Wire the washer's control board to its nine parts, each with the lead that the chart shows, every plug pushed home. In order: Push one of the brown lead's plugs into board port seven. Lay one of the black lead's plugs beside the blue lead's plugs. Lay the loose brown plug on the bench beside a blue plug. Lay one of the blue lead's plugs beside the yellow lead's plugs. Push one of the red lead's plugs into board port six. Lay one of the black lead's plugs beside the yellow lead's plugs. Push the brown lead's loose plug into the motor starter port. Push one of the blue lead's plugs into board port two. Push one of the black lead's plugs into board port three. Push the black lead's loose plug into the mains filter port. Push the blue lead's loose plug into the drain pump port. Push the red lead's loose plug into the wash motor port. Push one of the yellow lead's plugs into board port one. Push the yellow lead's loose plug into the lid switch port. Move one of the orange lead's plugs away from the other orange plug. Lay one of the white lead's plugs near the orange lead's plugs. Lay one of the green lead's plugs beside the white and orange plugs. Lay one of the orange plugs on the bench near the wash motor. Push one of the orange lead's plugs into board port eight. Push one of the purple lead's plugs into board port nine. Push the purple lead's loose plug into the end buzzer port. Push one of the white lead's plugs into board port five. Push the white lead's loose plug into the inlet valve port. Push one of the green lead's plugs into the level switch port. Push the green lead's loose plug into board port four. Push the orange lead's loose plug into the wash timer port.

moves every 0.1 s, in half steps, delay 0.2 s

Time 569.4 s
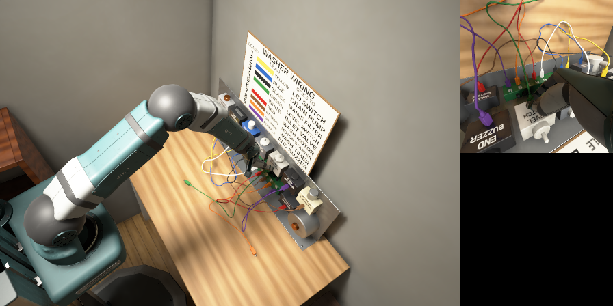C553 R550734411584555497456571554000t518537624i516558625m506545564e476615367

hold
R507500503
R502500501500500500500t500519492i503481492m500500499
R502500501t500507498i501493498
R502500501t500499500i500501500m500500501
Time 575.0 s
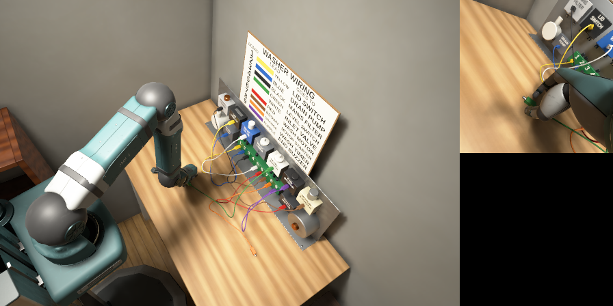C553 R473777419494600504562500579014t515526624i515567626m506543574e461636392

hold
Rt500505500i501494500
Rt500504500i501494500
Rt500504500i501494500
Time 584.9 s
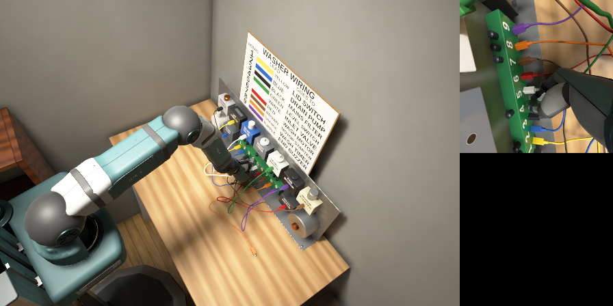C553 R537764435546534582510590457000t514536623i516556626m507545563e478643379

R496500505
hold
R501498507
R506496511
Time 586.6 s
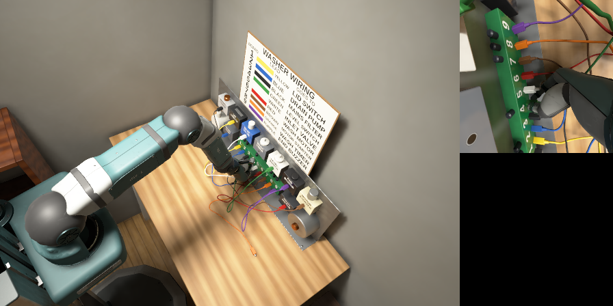C553 R537764435546534582509590457000t514536624i516556626m507545563e478643379

Rt501493501i499509500m499499508
R501500503t501493501i499508500
Rt500497501i499507501
Rm500500502
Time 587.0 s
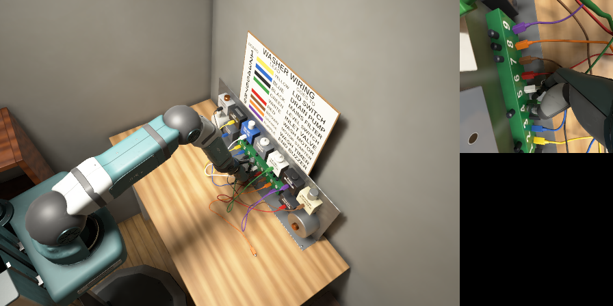C553 R538764435546534582509590457008t515530624i515562625m506543572e478643379

R498500499
R486494487
R473488474i500501500
R460480468
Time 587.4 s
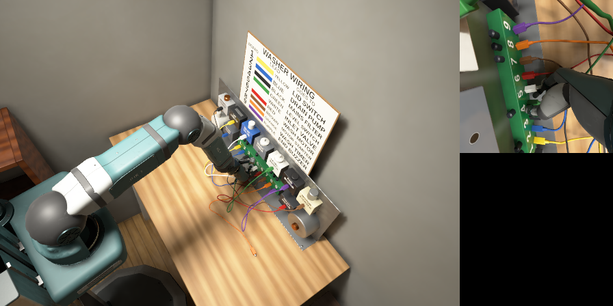C553 R537764435546534582509590457012t515528625i515567626m506544574e478641379

R452474466500498500500i500499500
R438464462i500498500
R425456458500496500500i500498500
R422446450500496500500i500498500
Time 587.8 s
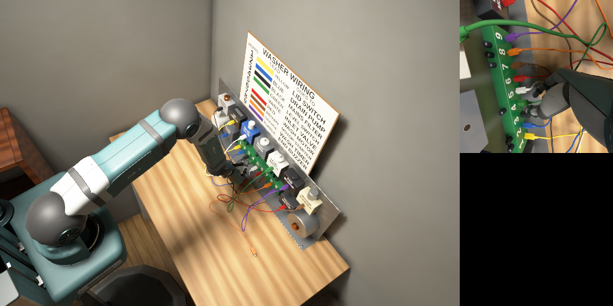C553 R529759428546534582510590457012t515528625i515567626m506544574e475632378

R424440445
R432438437499496497500
R444440432494492495500t500497500i500503500
R472456427483478485500
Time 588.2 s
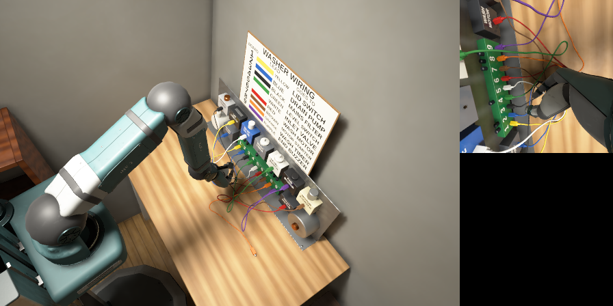C553 R513747417544534583511590457011t515528625i515565626m506544574e470616374

R503476428474464475500
R525494432465456470500
R534502437463454471500
R537502440461454471500
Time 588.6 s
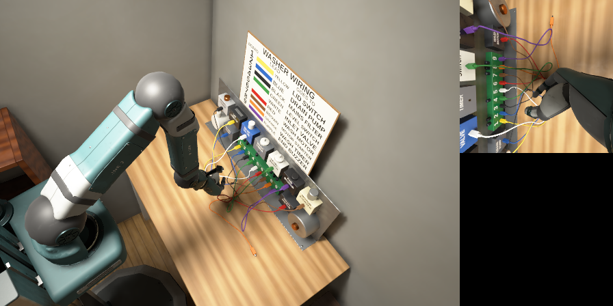C553 R508740402533541585531580449015t515526625i515568626m506544574e472609365

R537502440460454472500
R539502441459454474500
R539504441458454476500
R538502443458452476500
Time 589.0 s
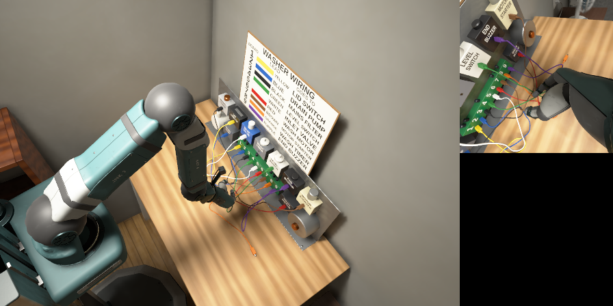C553 R515741389515560578563555445015t515525625i515568626m506544574e477608356

R535500444457452478500
R534500445457452480500
R534498447456452481500
R533498449458452482500
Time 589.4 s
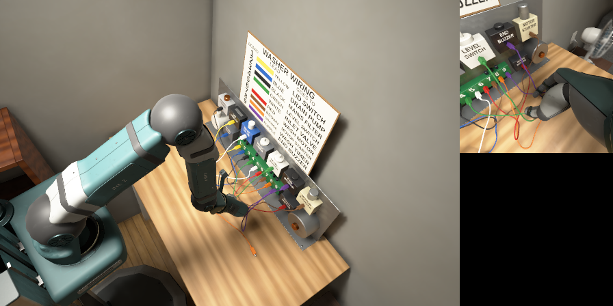C553 R521742379504578563585530457015t515525625i515568626m506544574e480608350

R533496449457450484500
R533498449456450486500
R532498451456450486500
R527500451456450486500
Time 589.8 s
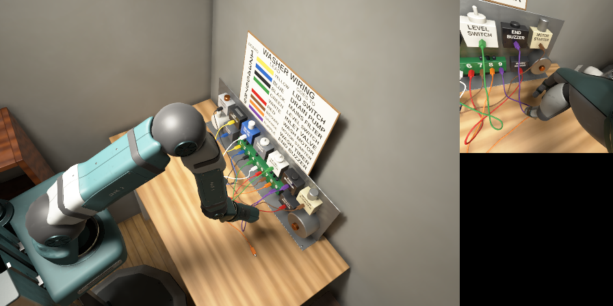C553 R528743367497593536598509484015t515525625i515568626m506544574e481606343

R529504452458450487500
R526520455459454488500
R523538460465460490500
R514546476478474494500
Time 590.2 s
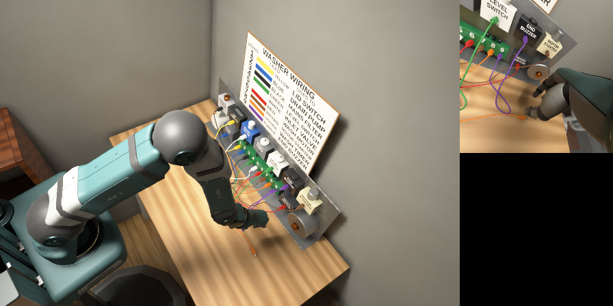C553 R534743356500600504598499519015t515525625i515568626m506544574e483606338

R505542489490488498500
R500526496
hold
hold
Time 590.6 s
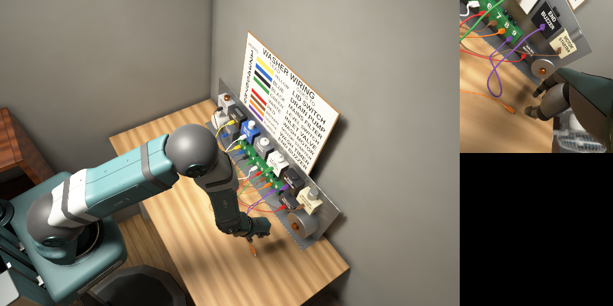C553 R538752350505599487592500539015t515525625i515568626m506544574e488614337

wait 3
R500500500
hold
hold
R501522498
R501546498498498499500
R504570497496496498500
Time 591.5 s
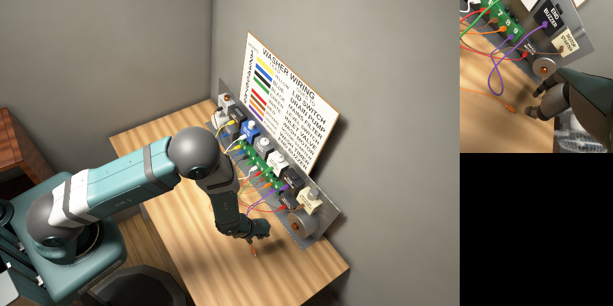C553 R538752349505599487592500539015t515525625i515568626m506544574e489614337

R504580497496494498500
R501576498496496498500
R498564499
R500548500
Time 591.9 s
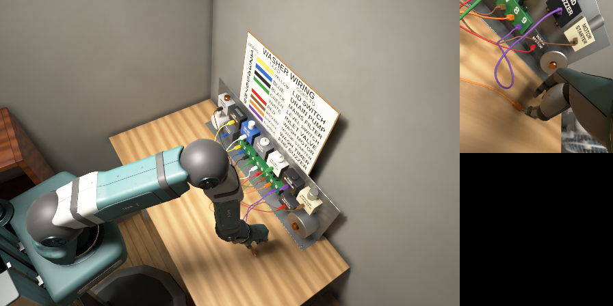C553 R538767349506599485591501541015t515525625i515568626m506544574e495630338

R500534500
R500518500
hold
hold
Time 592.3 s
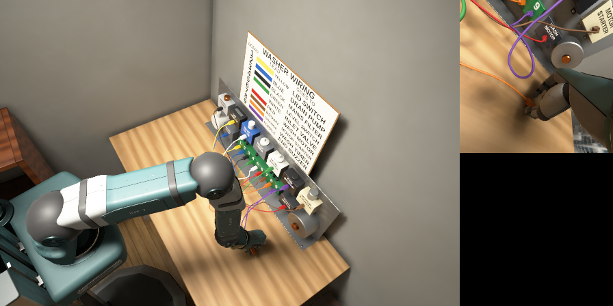C553 R538777349507599484591500542015t515525625i515568626m506544574e497637339

Rt500507500i500494500
hold
Rt500507500i500493500
Rt500506500i500493500
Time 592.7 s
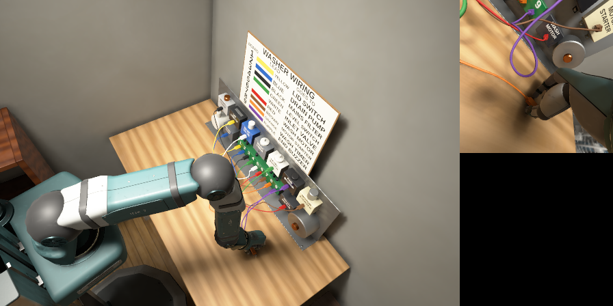C553 R538777349507599484591500542011t515529625i515565626m506544574e497637339

Rt500505500i501493500
Rt500506500i501493500
Rt501504498i501494498
Rt501510496i502489495m500500498
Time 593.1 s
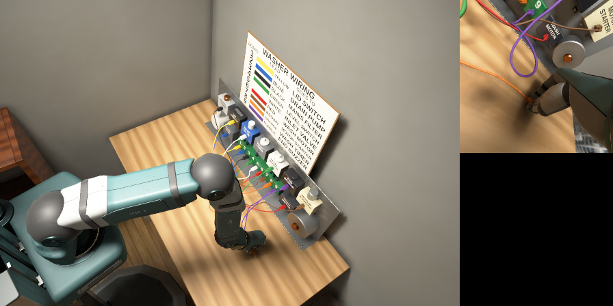C553 R538777349507599484591500542002t515534625i516559627m506544574e497637339

Rt502516494i503484493m500500497
Rt502518494m500500497
Rm500500497
Ri502484494m500500497
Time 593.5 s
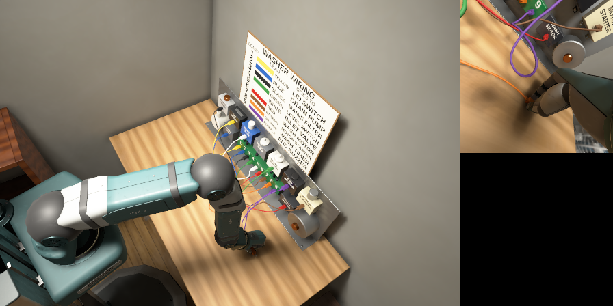C553 R538777349507599484591500542000t515535624i517557626m506544572e497637339

Rt502516494m500500497
hold
Rm500500497
hold
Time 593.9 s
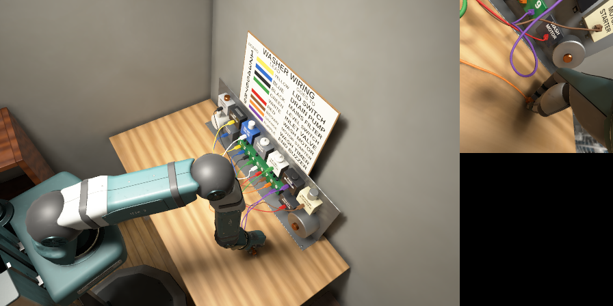C553 R538777349507599484591500542000t515536624i516557626m506544568e497637339

hold
R500500500496494498500t501513496i502486495m500500497
R499500502491488496500t501511497i502489496
R498500504487480494500t502509497i502490496
R498502504485476491500t501508498i501491497m500501498
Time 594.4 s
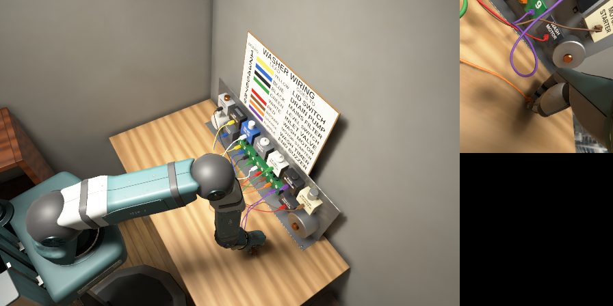C553 R538777349508598484590500543000t515536624i516557626m506544566e497637339

R498502504484474488500i501492498m500501499
R498502504482474487500t501507498i501493498
R498502504483474485500m500500501
R498502504483476485500
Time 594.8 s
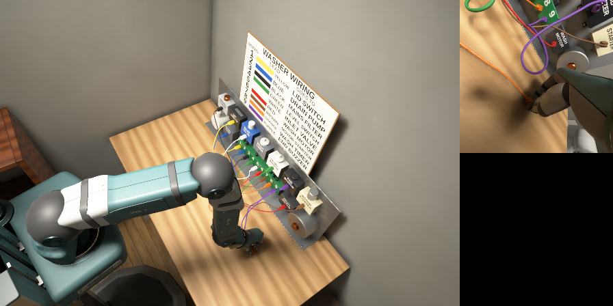C553 R538777349519595474581500559001t515535625i516557626m506545563e497639341

R496502503483476483500t501507498i501494498m500500502
R496504503482476483500
R497506501483478481500
R497506501483478479500t501506498m500499501
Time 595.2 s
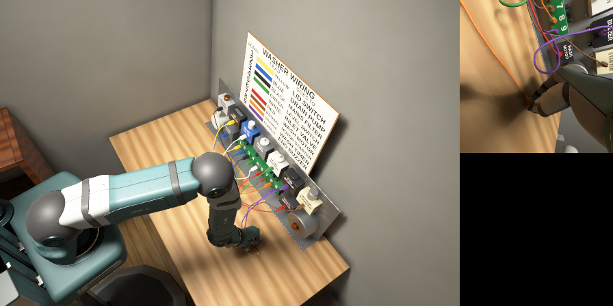C553 R538777349535588467569500572001t515535624i516558626m506545564e497642342

R496506503483480479500
R496504503484482477500
R497506501487486481500
R497508501492490485500
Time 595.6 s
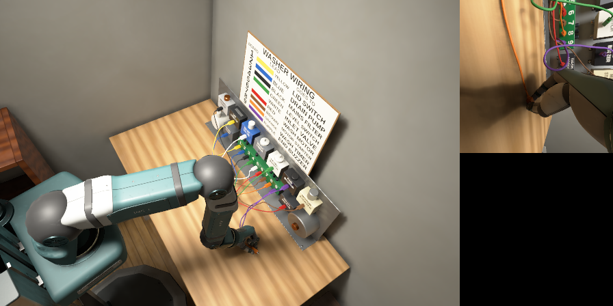C553 R538777350552577464557500582001t515535624i516557626m506544566e498647344

R500508500495494491500
R500506500
hold
hold
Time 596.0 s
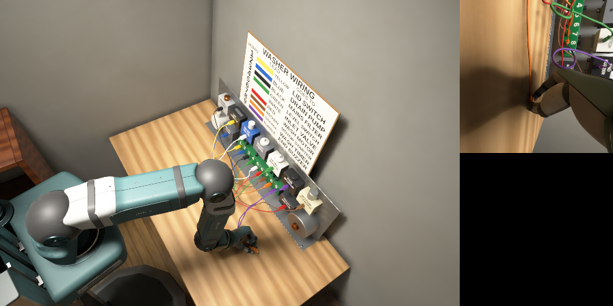C553 R538778350562570463552500586001t515535624i516557626m506544566e498651344

Rt501508498i501492498m500500501
Rt502515495i503484494
Rt503524491i505476489m500501500
R498502499t503525490i505475488m500501498
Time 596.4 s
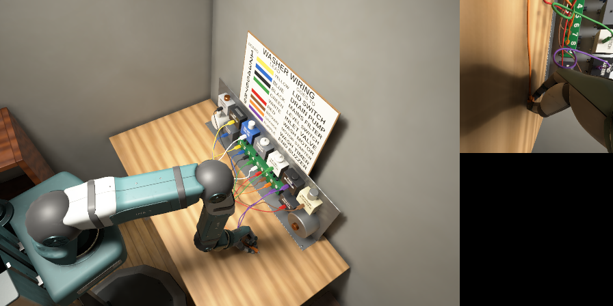C553 R539778350562569463551499586000t515536624i516557626m506544566e498651344

R496484498498500504500
R489462499494496504500i505474488m500500498
R475436502488490503500m500500498
R459422503480484504500
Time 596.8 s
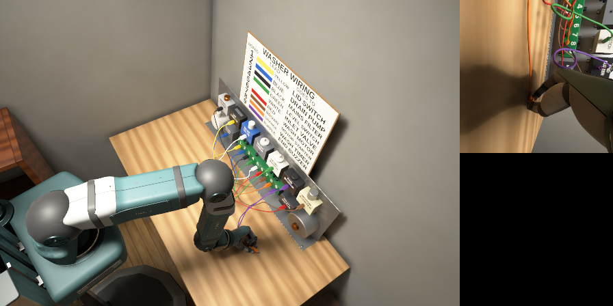C553 R538776350561570463551501586000t515536624i516557626m506545565e497647344

R450414507475476506500
R448412517472472507500
R448416535472466507500
R451422552472462507500
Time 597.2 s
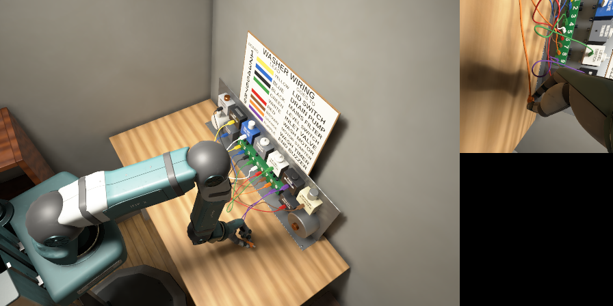C553 R529760351565566462538516591000t515536624i516556626m507545563e492627347

R456430566473458505500
R458434575476456504500
R460438581476456504500
R462440581476456504500
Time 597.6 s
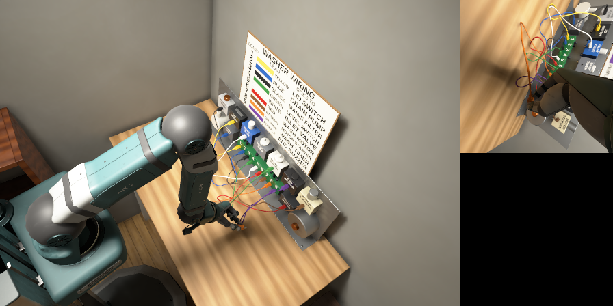C553 R521745361571562467515532593000t515536624i516556626m507545563e482612352

R465444585477454502500
R468450591478454501500
R479464601479456501500
R492480607479458501500
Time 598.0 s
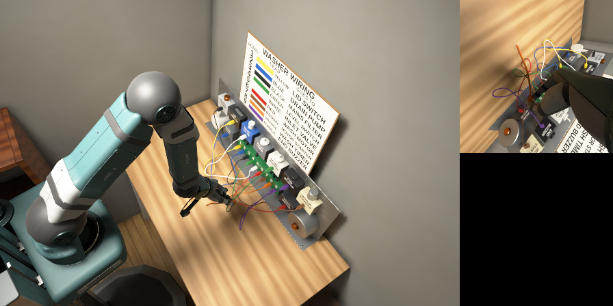C553 R512731380579558483481550584000t515536624i516556626m507545563e464596358

R506496609482462500500
R516506607485468499500
R526514596489476499500
R534516582491484500500
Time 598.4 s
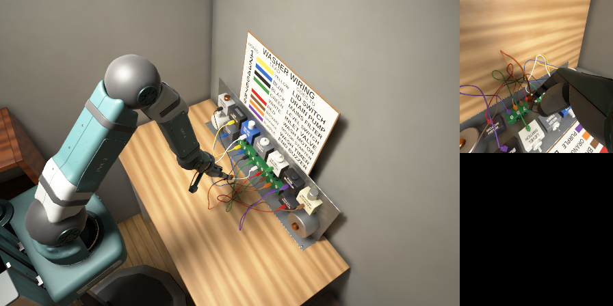C553 R512728399582557497461560570000t515536624i516557626m507545563e460596363

R546518566496492500500
R556518555498498499500
R555516543
R547512536500502500500
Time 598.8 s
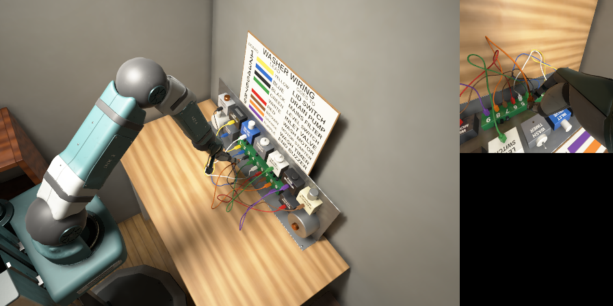C553 R519731417582557503453565560000t515536624i516557626m507545563e462603370

R538508527t504526489
R530504521
R525502516
R524500516
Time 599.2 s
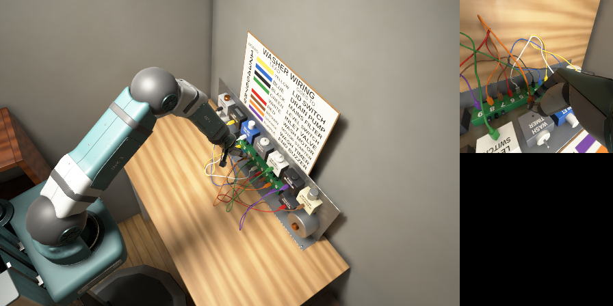C553 R530734424582557502453565560000t515536624i516557626m507545563e466611373

R514500509
hold
hold
R500500500
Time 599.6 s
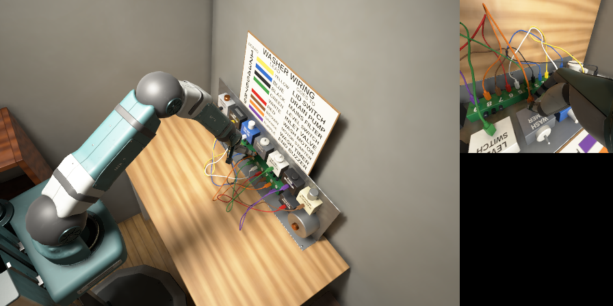C553 R534734427582557502453565560000t515536624i516557626m507545563e468614374

R500500500502502501500
hold
R500500500500500500500
hold
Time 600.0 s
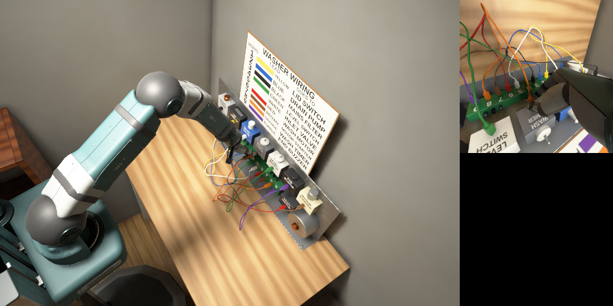C553 R534734427582557502454565560000t515536624i516557626m507545563e468614374

hold
R501498503498498499500
R505498504497496501500
R506500505497498501500
R507500503
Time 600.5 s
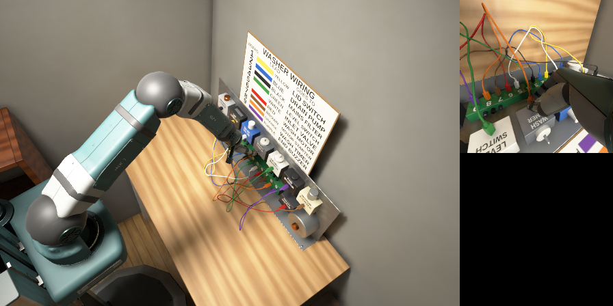C553 R535734428582557502453565559000t515536624i516557626m507545563e468614374

R507500503
R507500503
R507500503
R511500505
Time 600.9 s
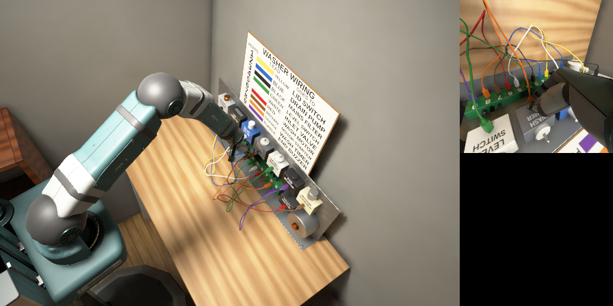C553 R536734429582557502453566559000t516536624i516557626m507545563e469615374

R513500506
R516500508
R517500510
R519498511503502499500
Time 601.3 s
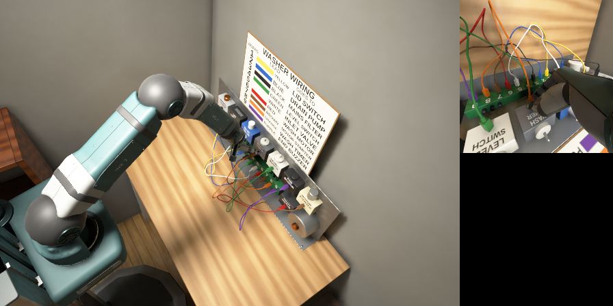C553 R537734429582558501453566558000t517536624i516557626m507545563e469616375

R520498509
R520500509
Rt501524490i505474487
hold
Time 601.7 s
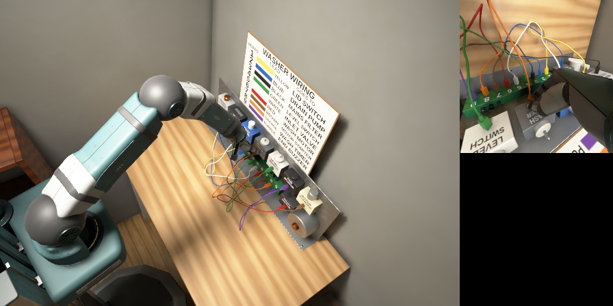C553 R538734430582558501453566559000t518537624i516557626m507545563e470617375

hold
hold
R507500503
R502500501500500500500t500519493i504480491
R502500501t500506498i501493498
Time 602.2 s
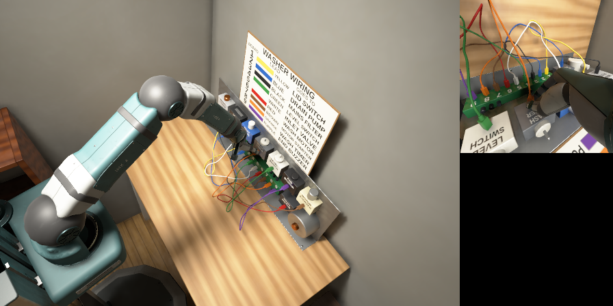C553 R538734430582558501453565559000t517536624i516557626m507545563e470617375

Rt501499500i500501500
Rt501497500i500503500
Rt501495500i500504500
R502500501t499493500i499507499m500498503
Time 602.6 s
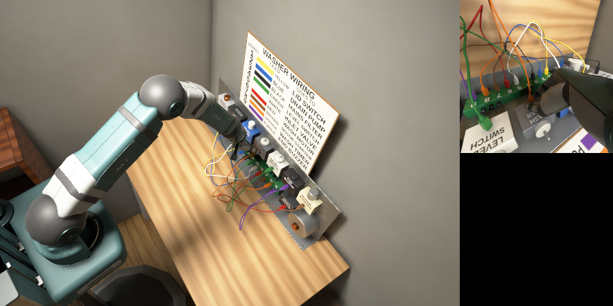C553 R538734430582558501453565559003t517534624i516559626m507545563e469616375

Rt498495500m500497505
Rt498498500i499503500m500499507
R496498498
R485492495500498500500i500499500m500500503
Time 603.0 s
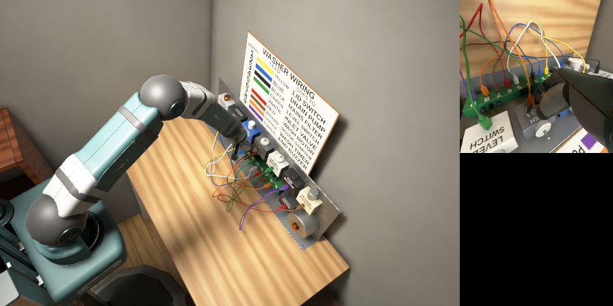C553 R538734430582558501453565559011t516528624i515566625m507542568e469616375

R469484490m500500502
R459480483500496500500m500500502
R454480476m500500502
R444482465500496500500m500500502
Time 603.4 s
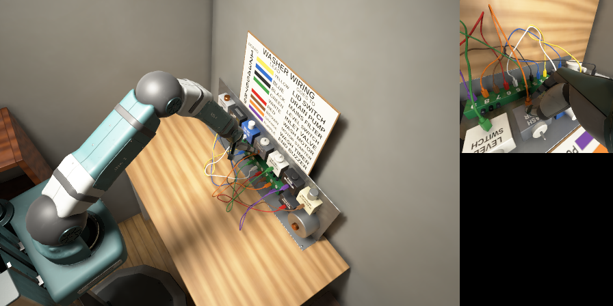C553 R534732429582558502452565559010t516529624i515565625m507543571e468613374

R432482452500496500500
R429482440496492500500m499501502
R434482429487486500500t499493500i500507500
R455482426474474503500t499487500i500513500
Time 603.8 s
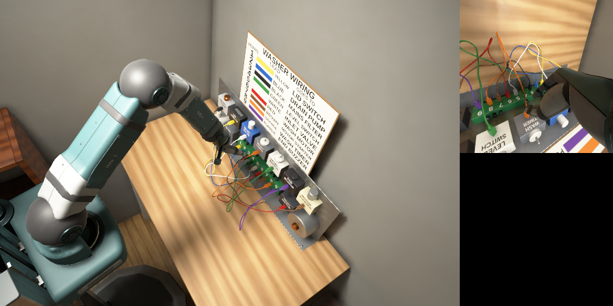C553 R521728421582557505451566557010t516529624i515565625m507542573e462604371

R479480426463464507500t500489500i500511500
R496480429458458509500
R503480433461456513500
R508480435464456516500t500499500
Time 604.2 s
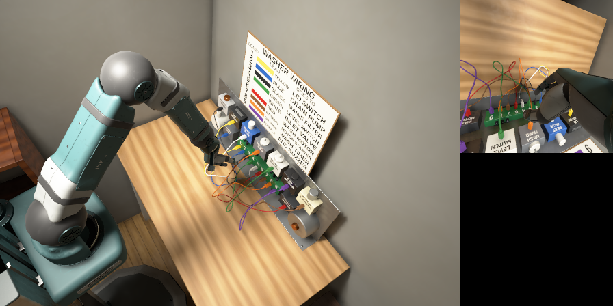C553 R512723404578562511438574527028t515517624i515577625m506543574e457593362

R509480443470460517500
R509486453477470516500
R506490468485480513500
R504494482492488507500
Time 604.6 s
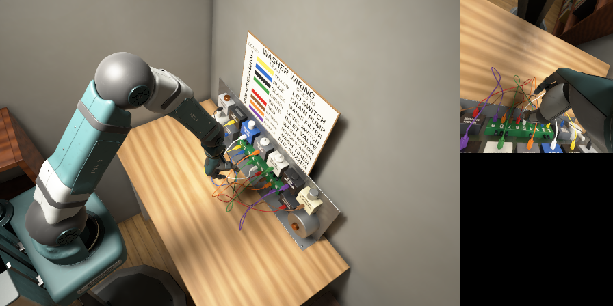C553 R513720393567572517428569492030t515516624i515578625m506543574e458591357

hold
hold
hold
hold
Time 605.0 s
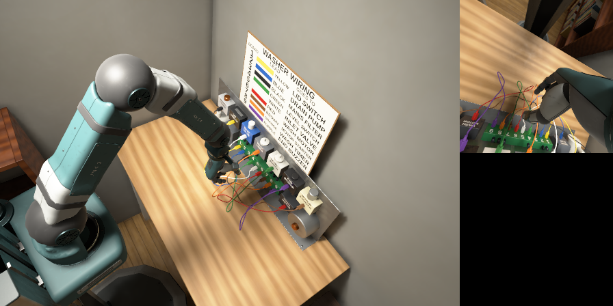C553 R513719391564575518427566485030t515516624i515578625m506543574e458591356

hold
hold
hold
hold
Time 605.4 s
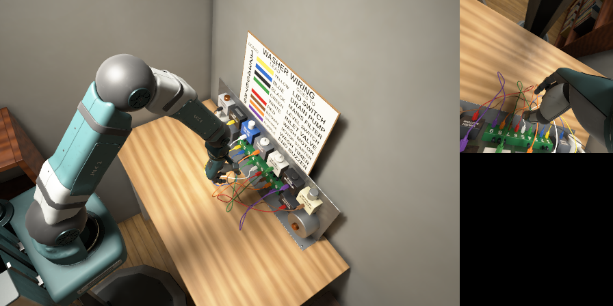C553 R513719391564575518426566486030t515516624i515578625m506543574e458591356

hold
hold
hold
hold
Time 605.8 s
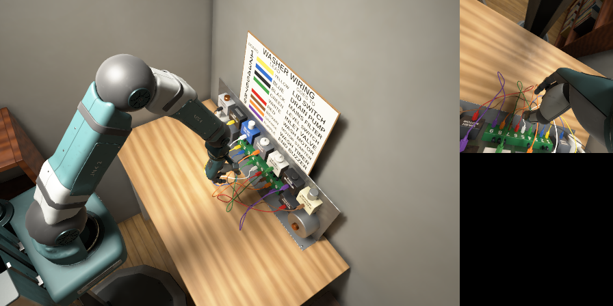C553 R513719391564575518426566486030t515516624i515578625m506543574e458591356

done
